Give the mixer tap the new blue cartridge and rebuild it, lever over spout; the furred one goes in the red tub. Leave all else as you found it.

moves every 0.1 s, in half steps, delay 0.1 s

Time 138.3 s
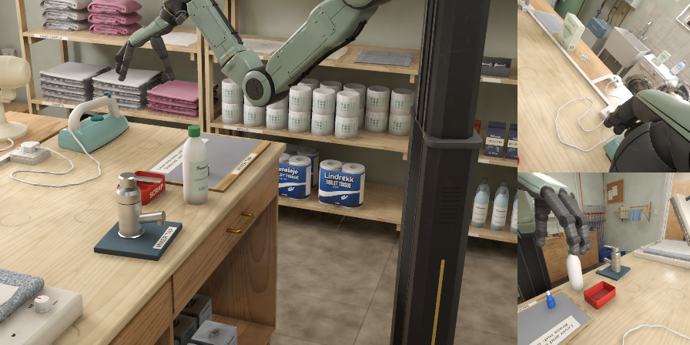C523 R423637743500600500400500501115t519487648i527625649m505626650r484626645e506633706

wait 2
Ri501500500m501500500r500488501
Ri502500500m502500500r500451492
Ri503500500m502500500r502430465
Rm502500500r503442438
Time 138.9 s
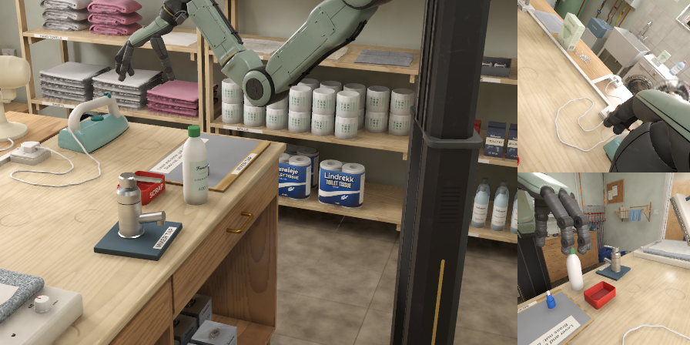C523 R423637743500600500400500501115t519487648i529625649m507626650r483590642e506632706

Rr503474446
hold
hold
hold
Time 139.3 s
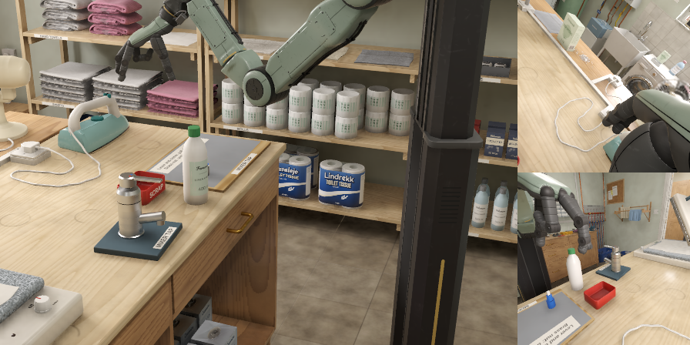C523 R423637743500600500400500501115t519487647i530625649m508626650r486548581e506632706

R500494500
R500480500e500482500
R500464500e500464500
R500454500e500456500
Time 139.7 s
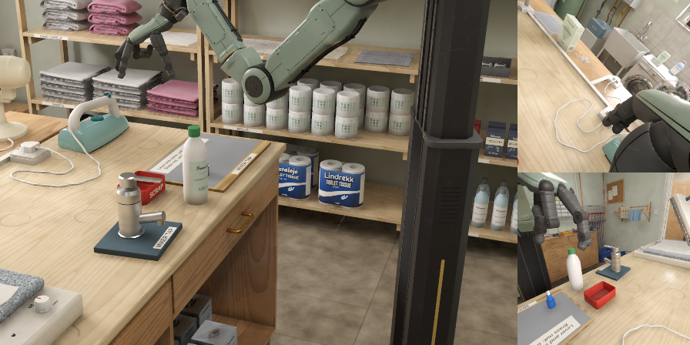C523 R422634743500600500400500501115t519487647i530625649m508626650r486548580e505631706

R502454498e498456502
R500458498e500460500
R500472500e505466497
hold
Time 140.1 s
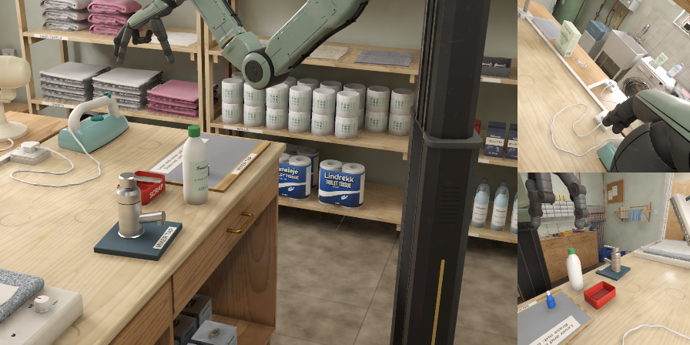C523 R422624743500600500400500501115t519487647i530625649m508626650r486548580e505621706

hold
hold
hold
hold
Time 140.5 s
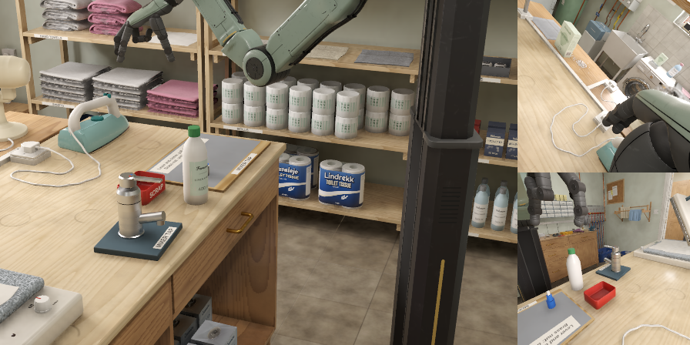C523 R423624743500600500400500501115t519487647i530625649m508626650r486548580e506619706

R494508469500490500500t500502501i500496501m500498500
R489518436500478500500t500505501i500492501m500494500
R484526413500470500500t500508501i500490500m500491500
R484530403500466500500t500511501i500490500m500490500
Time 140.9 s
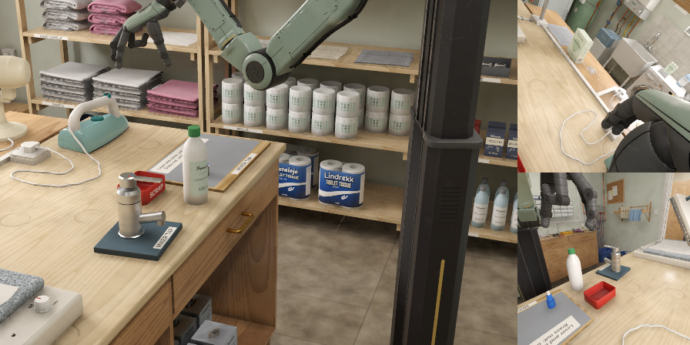C523 R421626734500600500401500490111t519490648i530618650m508621650r486548580e506621703

R482530400500466500500t500510501i500490500m500490500
R484530403500466500500i500490500m500490500
R486530403498466500500t500504498i500489500m500489500
R490532402498466500500t500503498i500496500m500489500
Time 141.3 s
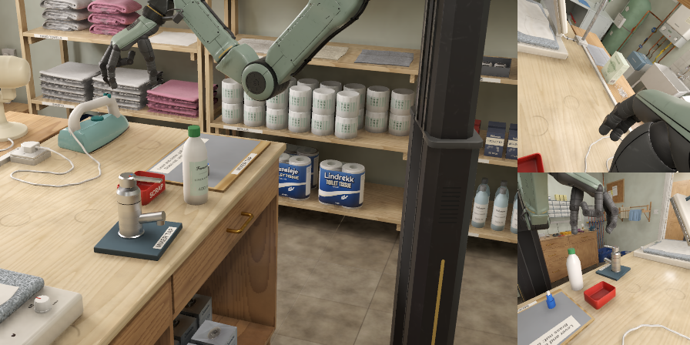C523 R417633712500600501407500464085t520502650i530605650m508608650r486548580e505625694

R492532400498464500500t500506499i500496500m500495500
R494530400498464500500t500508500i500497500m500495500
R498532401498466500500t500505500
R502532401500466500500t500505500
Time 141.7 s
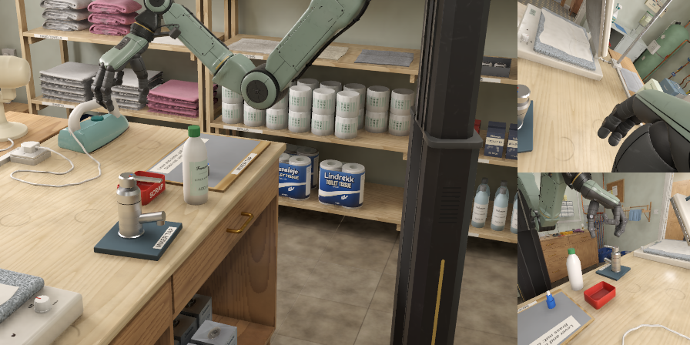C523 R416640690500600500420500440071t520509649i530599650m508599650r486548580e505627685

R508532402500466500500t500504500
R512532403498466500500t500505500i500497500m500497500r500501499
R514532403498466500500t501515499i500491499m500492498r500500497
R516530403498466500500t500501500i501500500m501500500r501500500
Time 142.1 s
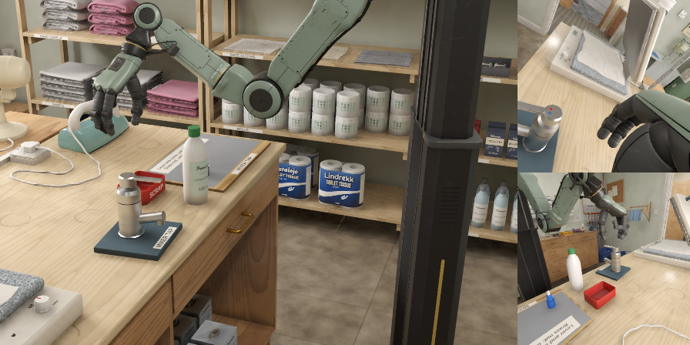C523 R418648668500600501439501421062t520515649i530596650m508596650r486548580e505630676

R518532404498466500500m500503500r500500501
R517530408498468500500i500505500m500505501
R513526423498474500500
R510518443500480502500
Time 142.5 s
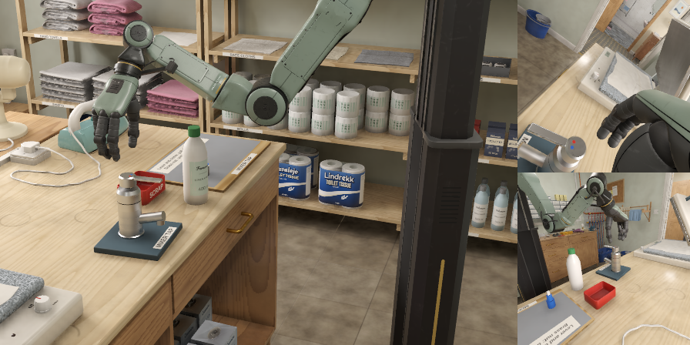C523 R421655647500600500461501408063t520515649i531597650m508597650r486548580e506632668

R507510469500488500500
R501502492498496500500
hold
hold
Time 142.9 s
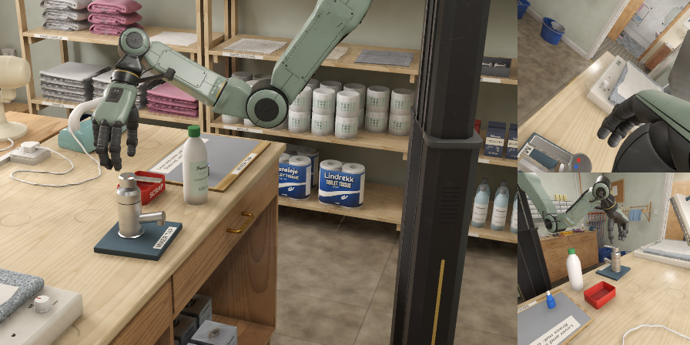C523 R422656641500600500468500405064t520515649i531598650m508598650r486548580e506632665

R506512499t500503500i500498500m500498500
R510526497t500506500i500495500m500495500
R510536497t500506500m500495500
R508538499t500505500i500495500m500495500
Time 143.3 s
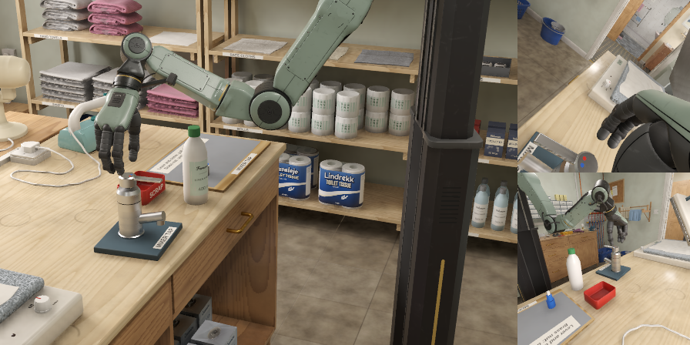C523 R424660641500600500467500405057t520519649i530594650m508594650r486548580e508633665

R506538499t500504500i500495500m500495500
R502532500t500503500m500495500
R500522500t500503500i500496500m500495500
R500514500t500504500i500496500m500495500
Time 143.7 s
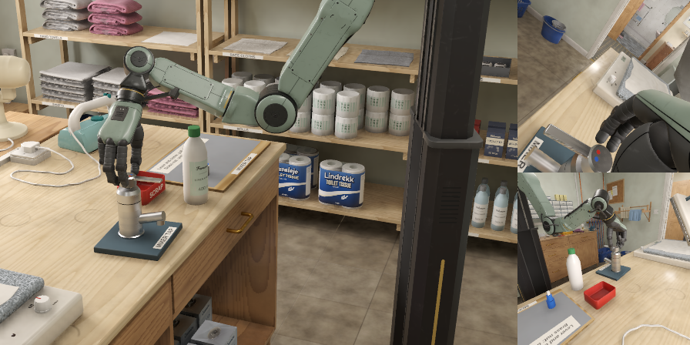C523 R424668641500600500467500405046t520523649i530589650m508588650r486548580e511635665

Rt500504500i500496500m500495500
Rt500504500i500496500m500495500
Rt499504500i500496500m500495500
Rt499504500i500496500m500500499
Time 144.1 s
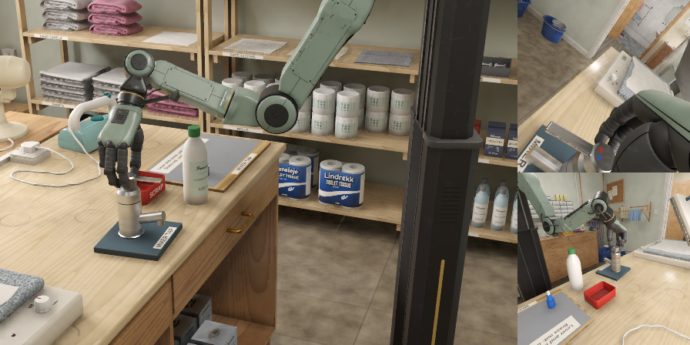C523 R424669641500600500468500405037t520528649i531584650m508583650r486548580e512635665

Rt500505500i500501500m500501500
Rt501508498i500496499m500494498r500500499
R502498500t502524493i499488497m499485496r500500497
R500494500t503532489i498482495m499481493r500500496
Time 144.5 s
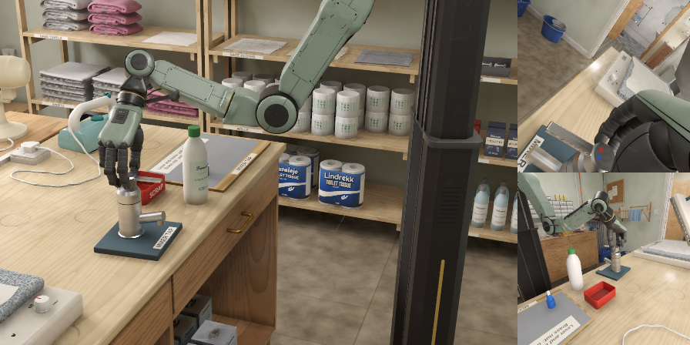C523 R425669641500600500467500405033t520531649i531584650m508583650r486548579e512635665

R500490500t504535487i498481495m499480492r500500496
R500488500t504539484i497479494m500479491r500500497
R500484500t505543481i497478493m499477490r500500497
R502482500r500501497
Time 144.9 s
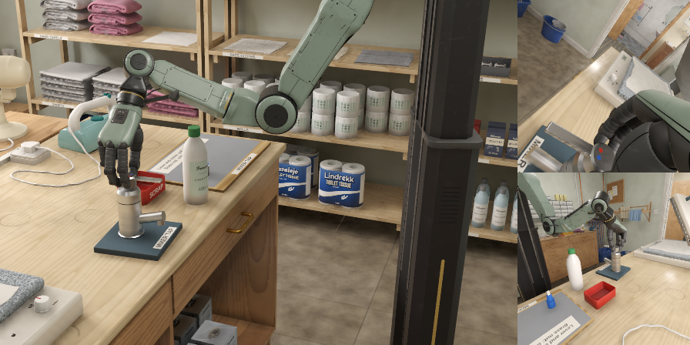C523 R424669641500600500467500405030t520532648i531582650m508581650r486549575e512635665

R502488500i497477492r500501497
R500492500r500501497
R498492500t503537486i498480494m501480492r500501497
R500490500t502530490i498484496m501484494r500501497
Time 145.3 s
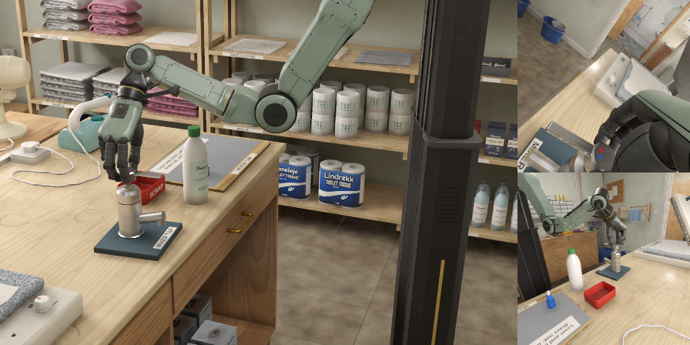C523 R425666641500600500467500405030t520533648i530582650m506581650r486550571e511635665

R502482500r500501497
R502478500t503535487i498482494m499481492r500501498
R500486500t504539484i498479493m499479491r500501499
Rt505543481i497477492m499477490
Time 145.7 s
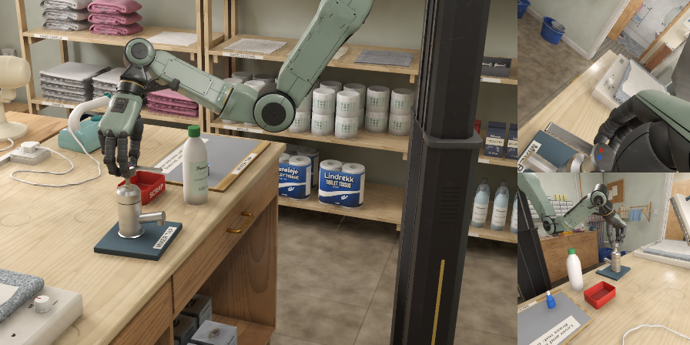C523 R425662641500600500467500405030t519532648i531582650m507581650r486551567e510634665

hold
hold
R497498467500508500500t504540484i498479493m500479491
R491500434500516500500t504536486i498481494m501481492
